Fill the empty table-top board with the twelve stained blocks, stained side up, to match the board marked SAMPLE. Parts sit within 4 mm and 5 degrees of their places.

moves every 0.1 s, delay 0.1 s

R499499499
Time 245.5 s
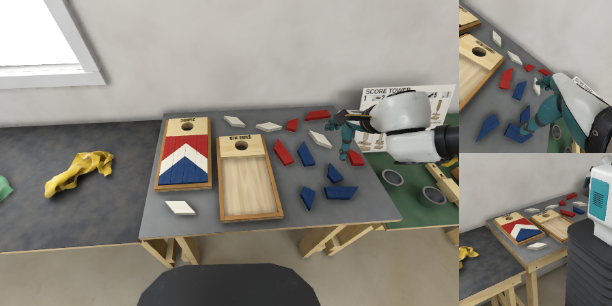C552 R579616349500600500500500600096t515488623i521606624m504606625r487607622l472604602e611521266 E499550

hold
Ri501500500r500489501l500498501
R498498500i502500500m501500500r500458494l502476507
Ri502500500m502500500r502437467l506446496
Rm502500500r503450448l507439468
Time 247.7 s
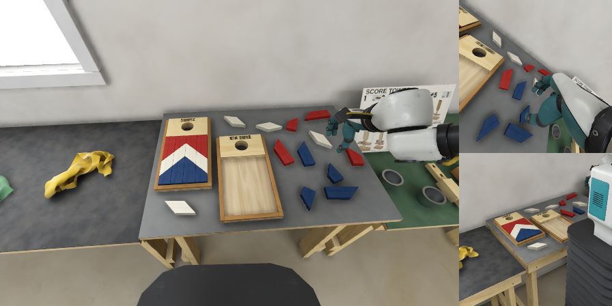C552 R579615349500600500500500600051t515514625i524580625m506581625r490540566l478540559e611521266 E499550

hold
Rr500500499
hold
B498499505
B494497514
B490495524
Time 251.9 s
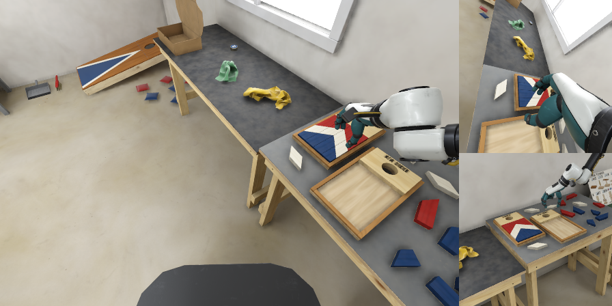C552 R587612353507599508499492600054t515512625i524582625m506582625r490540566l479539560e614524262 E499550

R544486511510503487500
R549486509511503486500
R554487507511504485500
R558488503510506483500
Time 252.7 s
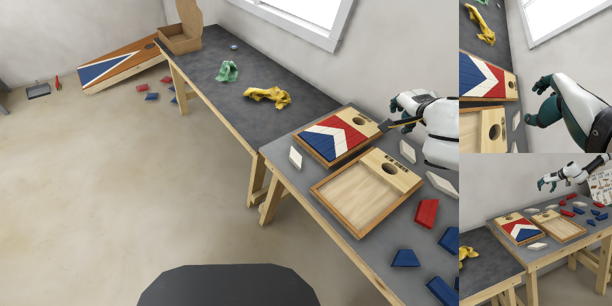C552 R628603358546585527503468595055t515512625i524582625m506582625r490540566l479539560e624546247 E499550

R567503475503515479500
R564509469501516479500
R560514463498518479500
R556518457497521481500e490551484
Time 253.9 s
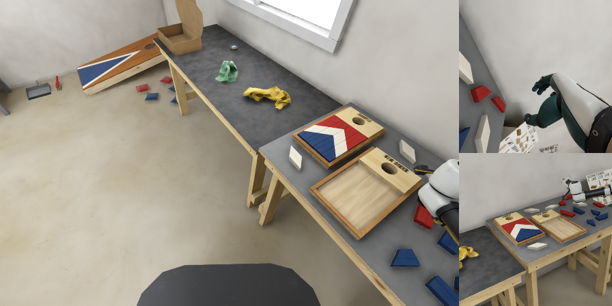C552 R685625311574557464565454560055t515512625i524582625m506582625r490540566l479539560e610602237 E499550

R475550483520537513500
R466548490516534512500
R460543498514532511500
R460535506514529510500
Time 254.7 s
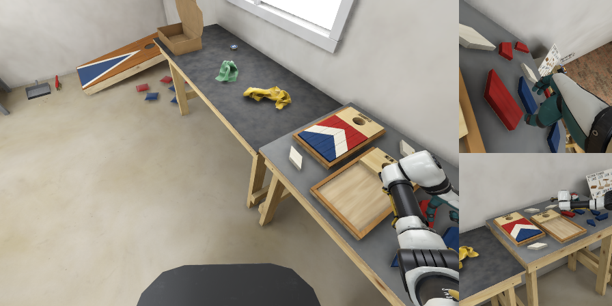C552 R664658305513593464589473462055t515512625i524582625m506582625r490540566l479539560e593613263 E499550

R505490515519514504500
R504491513516512503500
R502491511513509503500
R502492508511507502500
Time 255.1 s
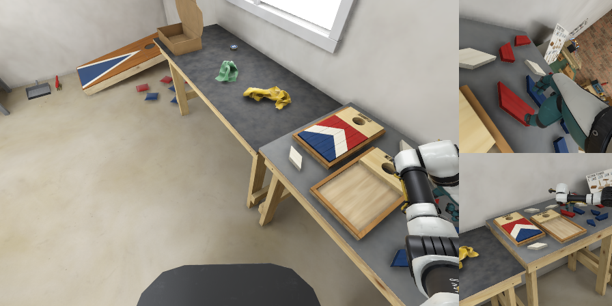C552 R666657312503599488580490441055t515512625i524582625m506582625r490540566l479539560e596609267 E499550

R501493506508506502500
R500495504505504501500
R499496502503502501500
R499497500
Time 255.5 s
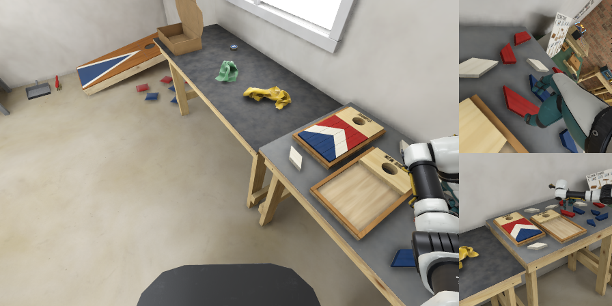C552 R666655316500600499575499434055t515512625i524582625m506582625r490540566l479539560e598606267 E499550

hold
hold
R501506501t500496500i500504500m500504500
R503515503
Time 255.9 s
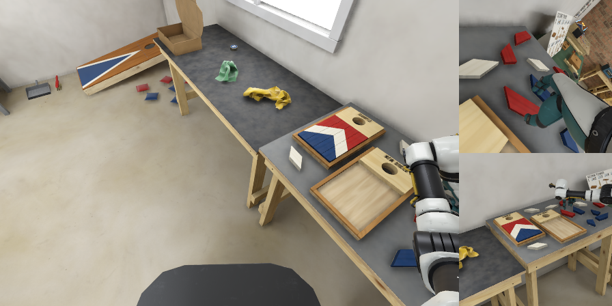C552 R666655316500600500575500434055t515512625i524582625m506582625r490540566l479539560e598606267 E499550

R503522505500501500500
R503522504
R501521502
R499519500
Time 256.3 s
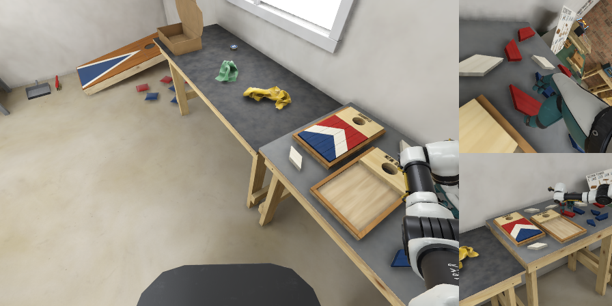C552 R668663318499600500574500433062t515508625i524585625m506586625r490540566l479539560e595605274 E499550

R498512499
hold
hold
hold
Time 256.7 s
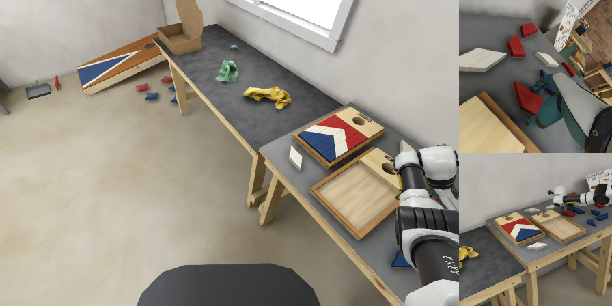C552 R668668318500600500574500433062t515508625i524585625m506586625r490540566l479539560e592603278 E499550

hold
hold
R498497498
R498496497
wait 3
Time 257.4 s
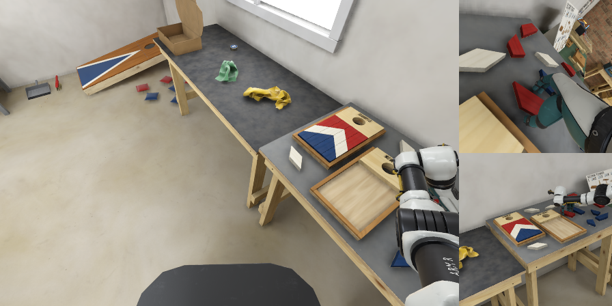C552 R668668318500600500574500433062t515508625i524585625m506586625r490540566l479539560e593604277 E499550

hold
R498499499
R498501499
R498502499
R498502499
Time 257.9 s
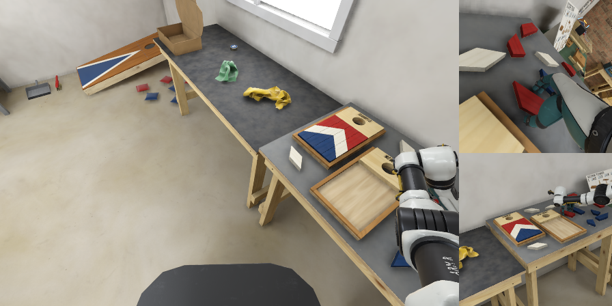C552 R668668318500600500574500433062t515508625i524585625m506586625r490540566l479539560e593604278 E499550

R499501498
R499501498
R499501498
R498497498
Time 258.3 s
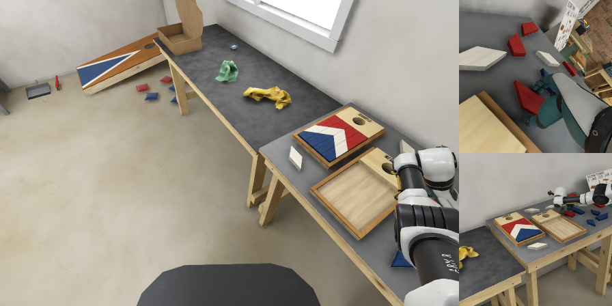C552 R669670318500600500574500433062t515508625i524585625m506585625r490540566l479539560e592603279 E499550

Rm501501500
hold
R499498499
hold
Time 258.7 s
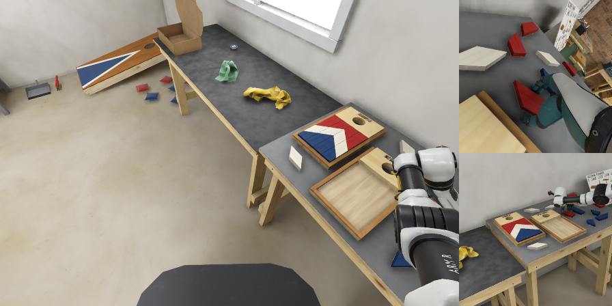C552 R668669318500600500574500433062t515508625i524585625m507585625r490540566l479539560e592603279 E499550

hold
R497497499t500501500i500499500m500499501
R497494499t500503500m500499500l500500499
R497491499t500507500i500496500m500496500r500500499l500500498
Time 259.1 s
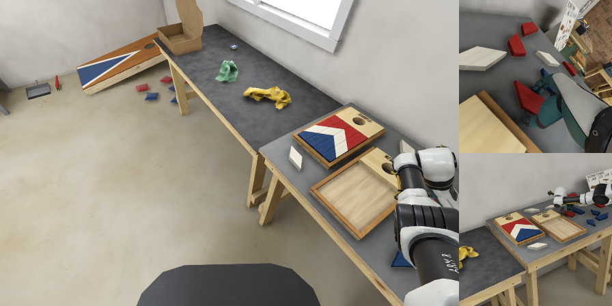C552 R668669318500600500574500433062t515508625i524585625m507585625r490540566l479539560e592603279 E499550

Rt501513499i499494500m500494499r500500497l500500497
Rt501515499i499492500m500492499r500500497
Rt500497500i500499500m500499500r500500501l500500501
Rt499501501i501495500m500496501
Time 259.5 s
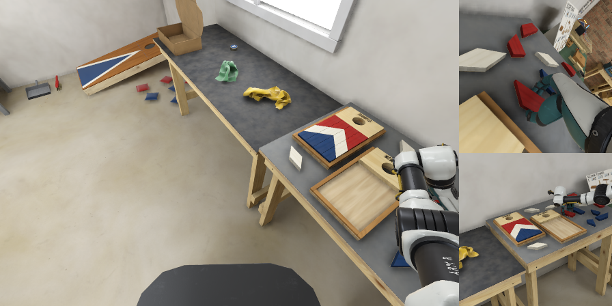C552 R668668318500600500574500433042t516521624i523579625m507579625r490540563l479539557e592604278 E499550

R498497499t499501500i500498500m500499501
Rt500509499i500496500m500496500r500500499l500500499
Rt501515497i499493499m500494498r500500497l501500497
hold
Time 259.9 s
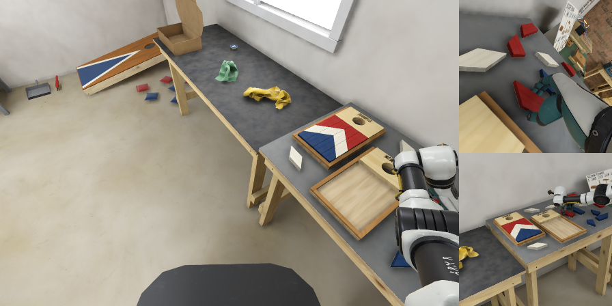C552 R668668318500600500574500433041t515521624i524577626m507577625r490540565l479539558e592603278 E499550

Rt501513497i499491498m499492498r500500497l501501498
Rr500500497l500500498
Ri500492499l500500498
Rt501514497r500500497l500500498
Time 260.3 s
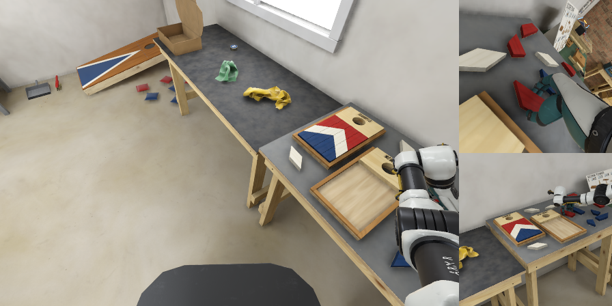C552 R668668318500600500574500433040t515521624i523575625m506576625r490540561l479540555e592603278 E499550

hold
R498493498m500494499r500501497l500501498
R498486498
R498477498500499499500
R497472499500498500500r499501499l500501499
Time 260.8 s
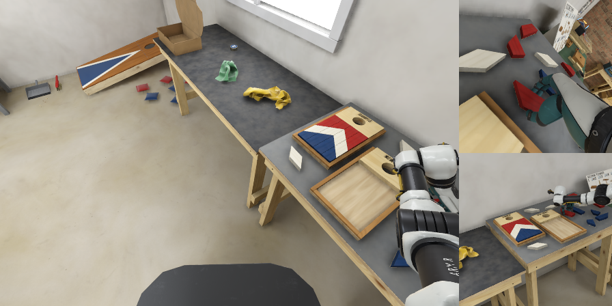C552 R668666318500600500574500433040t515521624i524576625m506576625r490541557l478541552e593604276 E499550

R496472500500495500500
R494478501500493500500
R488486505500484500500r500502499l500500499
R481492511500472500500
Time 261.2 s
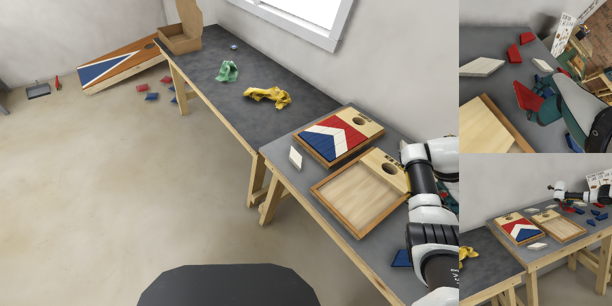C552 R667657319500600500578500437040t515521624i524576625m506576625r490541557l478542552e596606270 E499550

R475496516500461500500
R471498517500457500500
R471498517500456500500
R471498518500456500500
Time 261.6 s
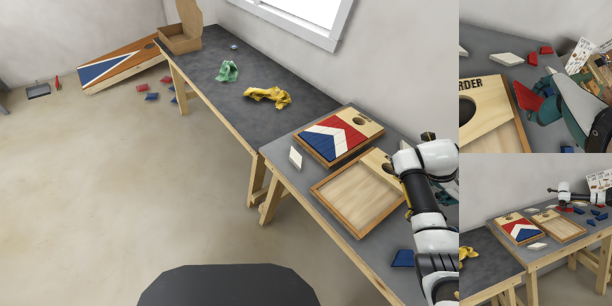C552 R659656324501600500597499475040t515521624i524576625m506576625r490543556l478542551e598611257 E499550

R472498518500456501500
R472498519500456501500
R472498518501456501500
R472498518501456500500
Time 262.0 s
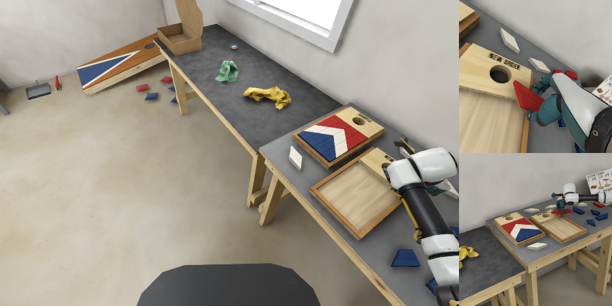C552 R649656331500600499595500531040t515521624i524576625m506576625r490543556l478542551e602611245 E499550

R472498518501456500500
R472498519501456500500
R473498519501457501500
R474498518500458501500
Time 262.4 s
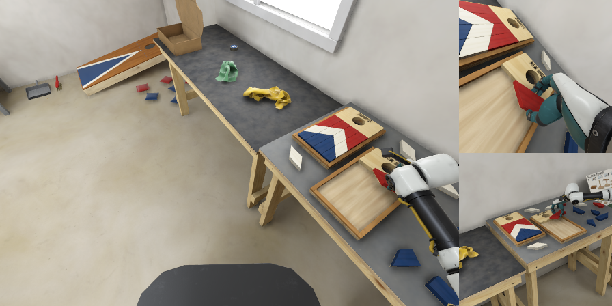C552 R639656338501600500563500578040t515521624i524576625m506576625r490543556l478542551e606607240 E499550

R475497518500461500500
R477497517501463500500
R477498516501464501500
R478498515501464501500
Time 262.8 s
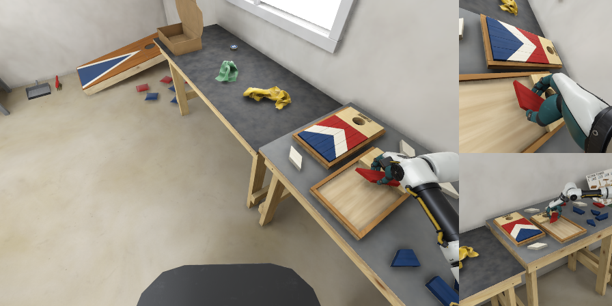C552 R630656345501600500516500599040t515521624i524576625m506576625r490543556l478542551e607606243 E499550

R477499515500464500500
R477501515500464500500
R478502514500468500500
R483503510500475500500
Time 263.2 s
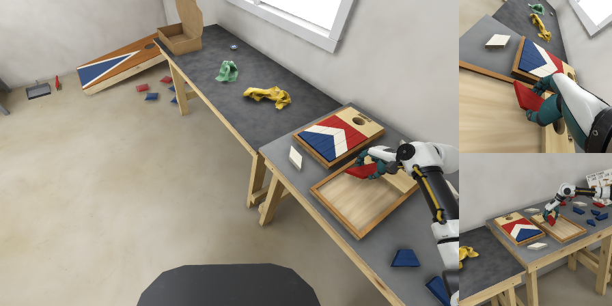C552 R622656351500600500470500596040t515521624i524576625m506576625r490543556l478542551e603607253 E499550

R489502506500484500500
hold
hold
hold
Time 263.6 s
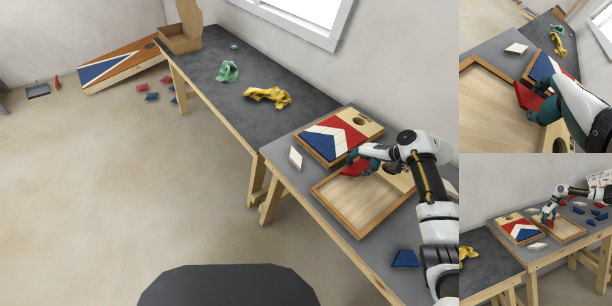C552 R617658354500600500448500585040t515521624i524576625m506576625r490543556l478542551e599608262 E499550

hold
hold
hold
R500499499
hold
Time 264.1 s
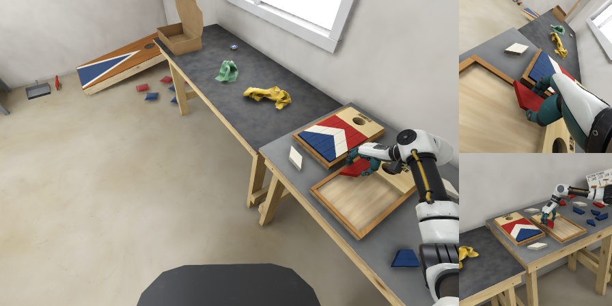C552 R617658354500600500448500585040t515521624i524576625m506576625r490543556l478542551e599608262 E499550

hold
hold
R499503499501500500500
R499508498502500499500
R500509500
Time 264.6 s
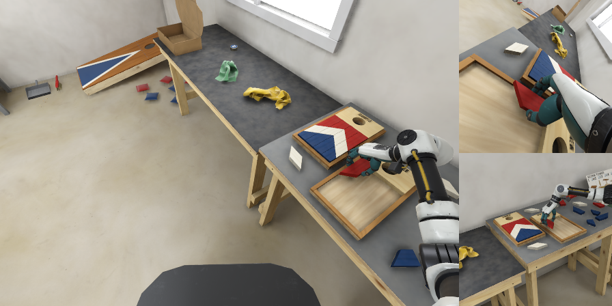C552 R618658354500600500448500585040t515521624i524576625m506576625r490543556l478542551e599608262 E499550

R501504503
R501502503502500501500
R500504501504500502500
R499505500505500503500
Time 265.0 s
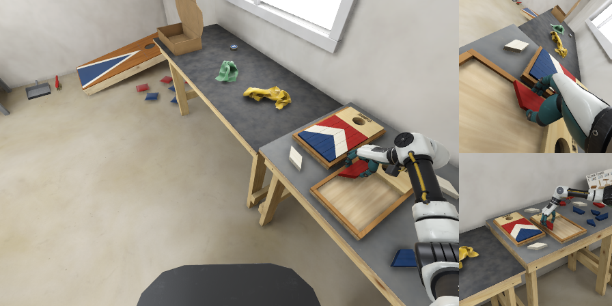C552 R618662355500600502448498585040t515521624i524576625m506576625r490543556l478542551e598608263 E499550

R499505500505500502500
R499502500503500502500
R499500500
hold
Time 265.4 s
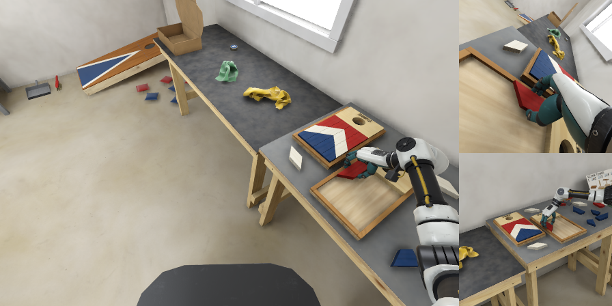C552 R618664355497600508448492585040t515521624i524576625m506576625r490543556l478542551e599609261 E499550

hold
Rt500510498i499494499m500495498
Rt500503500i500498500m500498500
Rt500499500i500501500m500501500
Rt500497500i500504500m500504500
hold
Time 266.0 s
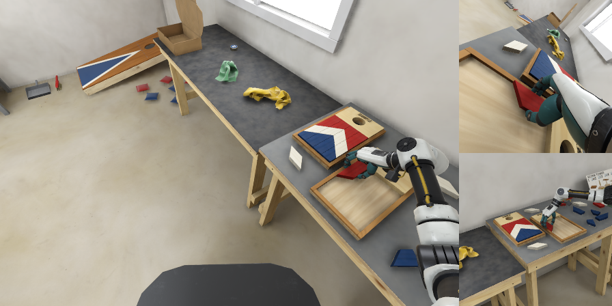C552 R618664355496600508448492585042t516519624i524576625m506576625r490543556l478542551e599608262 E499550

hold
R499497499t500496500i500502500m500502500r500499502l500499501
R498492499499500499500i500501500m500501500r500498506l501498506
R498486499497500498500t500495500i500502500m500502500r500499504l500499504
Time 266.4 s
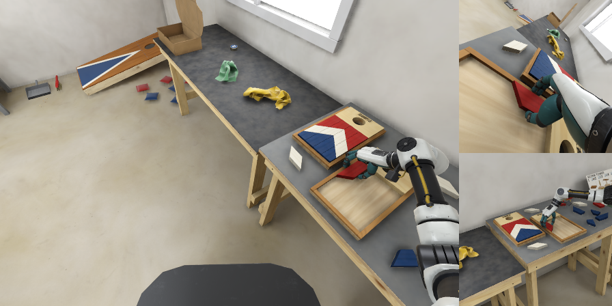C552 R618664355496600508448492585048t515517624i524580625m506580625r490543556l478541551e599608262 E499550

R497480500495501497500r500497504l501499503
R497477501494502497500r500498504l500500502
R494482502495504498500
R490489503497507499500
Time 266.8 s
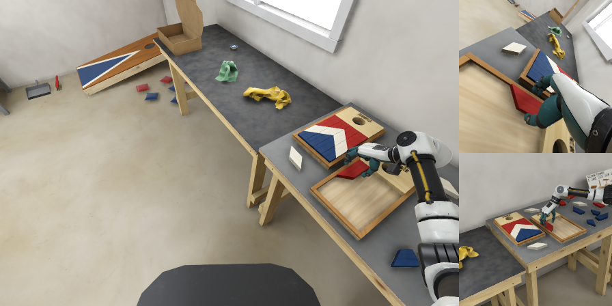C552 R618658356499600503449497586054t515512624i524581625m507582625r490540562l478540556e599608262 E499550

R481496506499516500500r500500502l501500502
R472498510500525500500r500501502
R464499513500532500500
R461498516501535500500l500500501
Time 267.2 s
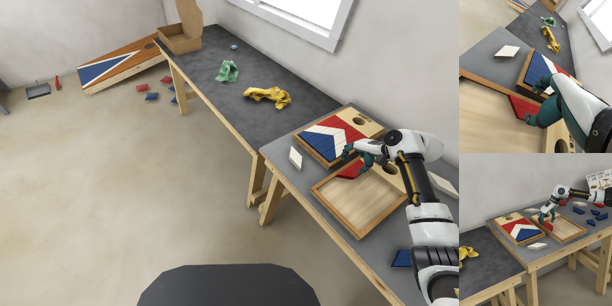C552 R614656357500600500461500592055t515512624i524581625m506582625r490539565l478540558e596611261 E499550

R460498516501537500500
R459498517500538500500l500499501
R458499517500539499500
R458498517500539499500
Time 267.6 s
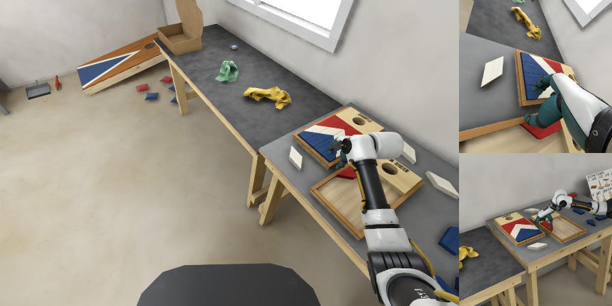C552 R600656363499600500505500600055t515512624i524581625m506582625r490540566l478540559e579623263 E499550

R456499518500541499500
R455499518499542500500
R454502519499542500500
R456505518499540499500
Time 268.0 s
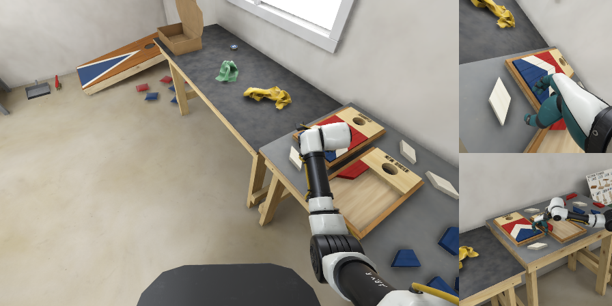C552 R583656371499600500560500580055t515512624i524581625m506582625r490540566l478539560e553626275 E499550

R464507514500532499500
R476507508500521499500
R488504503500511499500
hold
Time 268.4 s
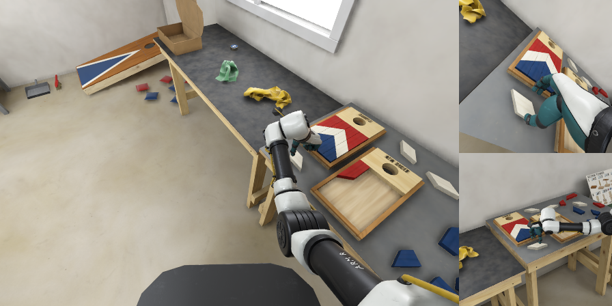C552 R571658377500600500586500550055t515512624i524581625m506582625r490540566l478539560e538619285 E499550

hold
hold
R499506499500500500500
R499514499500501501500
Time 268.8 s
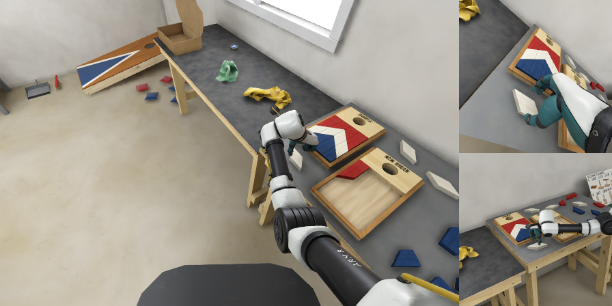C552 R569659377501600500589500545055t515512624i524581625m506582625r490540566l478539560e537618286 E499550

R499519499
R499517499t500501500i500499500
R499511499t500506500i500497500m500498500r500500499l501500499
R499506499t500501500i499500500m499500500r500500499l501500500
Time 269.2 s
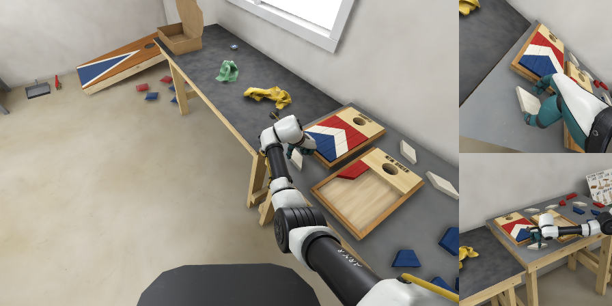C552 R569666377500600500590501544055t515512624i524581625m506582625r490540566l478539560e537618286 E499550

Ri499500500m500499500r500499500
Rr500500501
hold
Rt500505500i501495500m500495500
hold
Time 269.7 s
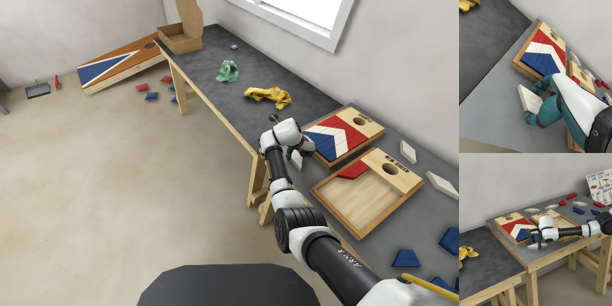C552 R569668377500600500590500544052t515513624i523580625m506581625r490540566l479539560e538618286 E499550

Ri500495500m500495500
Rt500504500i500495500m500495500
Rt500499500i500495500m500495500
Rt500501500i500499500m500499500
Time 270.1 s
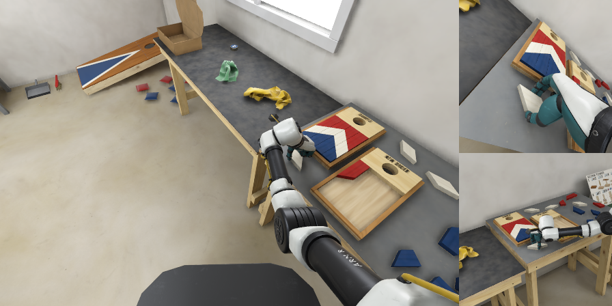C552 R569668378500600500590500544042t515517624i524575625m506575625r490540567l479539560e538618286 E499550

Rt500507499i500499499m500499499r500500498l500500499
Rt501514498i499497499m500497499r500500497l500500497
Rt501516497i499494499m500494498r500500497
Rt501513498i499493499r500500497l501500497
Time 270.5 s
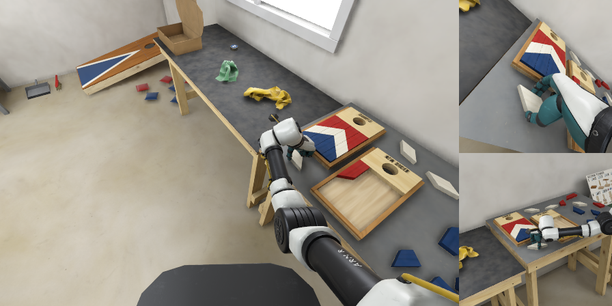C552 R569668377500600500590500544041t515519624i524574625m506574625r490540565l479539558e538618286 E499550

Rt501513498i499491499m500492498r500500497l501501497
Rr500500497
Rt501514498r500500497l500500498
Ri500493499r500500497l500500498
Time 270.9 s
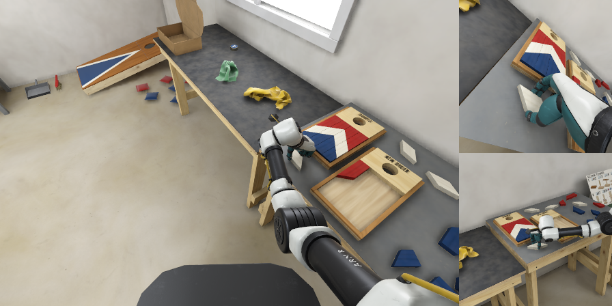C552 R569668377500600500590500544040t515519624i523573625m507573625r490540561l479540554e538618286 E499550

hold
R500497499
R500491499r500501498l500501499
R499482499
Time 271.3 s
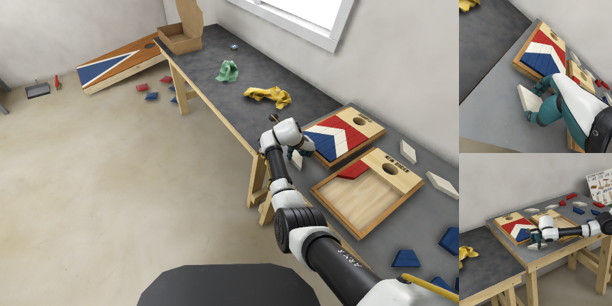C552 R569668377500600500590500544040t515519624i524573625m507573625r490540558l479540553e538618286 E499550

R499475499500499499500
R498472498500497499500r499501499l500501499
R498476498500494500500
R497482497500490500500
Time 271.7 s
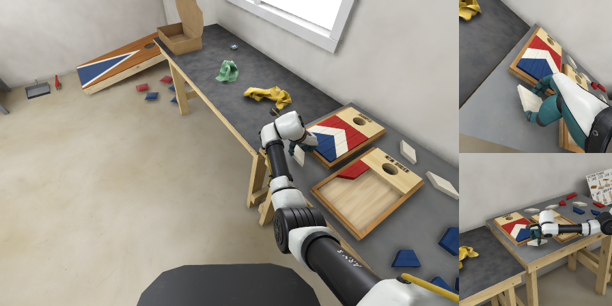C552 R569659377500600500589500546040t515519624i524573625m507573625r490541557l478541551e537618286 E499550

R495490496500480500500r500502499
R493495494500469500500
R492497494500462500500
R491498493500460500500
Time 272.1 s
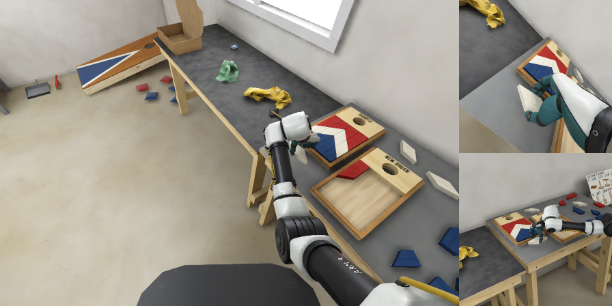C552 R567656376500600500572500570040t515519624i524573625m507573625r490543556l478541551e538622282 E499550

R491498493501460500500
R491498493501460500500
R491498493500459500500
R491498493500459500500
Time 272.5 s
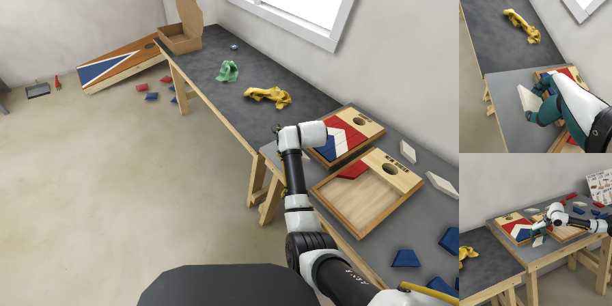C552 R564656374500600500528500596040t515519624i524573625m507573625r490543556l478541551e543626275 E499550

R491498493500460500500
R491498493500460501500
R491498493500460501500
R491498493500460501500
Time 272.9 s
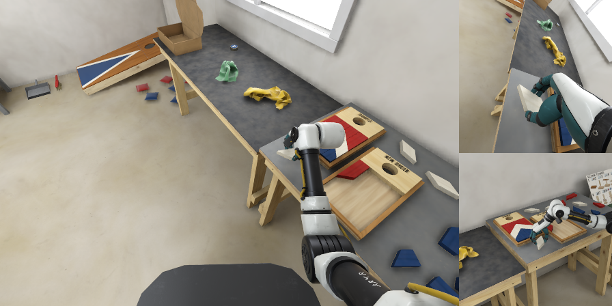C552 R561656372500600500483500598040t515519624i524573625m507573625r490543556l478541551e552627273 E499550

R491498493500460500500
R492498494500461500500
R494498495499469500500
R496498496499479501500
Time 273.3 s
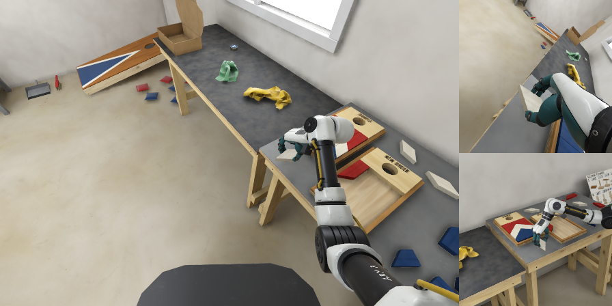C552 R557656370500600501432500573040t515519624i524573625m507573625r490543556l478541551e559623277 E499550

R497498497499490501500
R498498498500496500500
hold
R499498499500500500500
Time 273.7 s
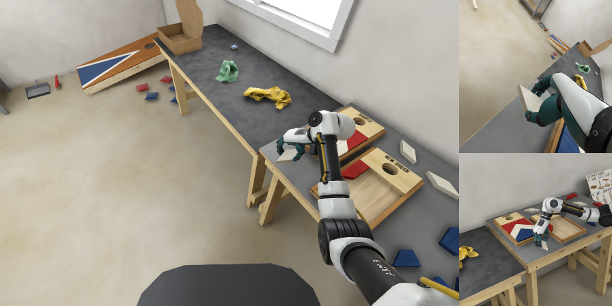C552 R557656369500600500422500563040t515519624i524573625m507573625r490543556l478541551e561621280 E499550

hold
hold
B500500496
B500500483
B501501466
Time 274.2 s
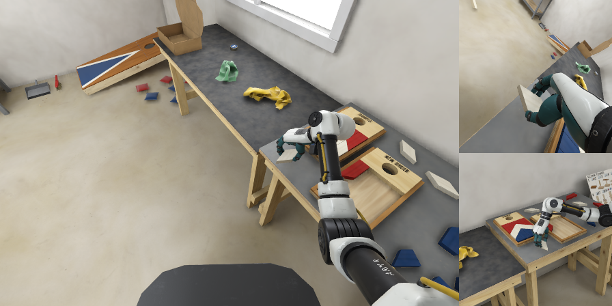C552 R557656369500600500423500563040t515519624i524573625m507573625r490543556l478541551e561621280 E499550

B501501449
B501501437
B501501431
Rt502515497 B501502432
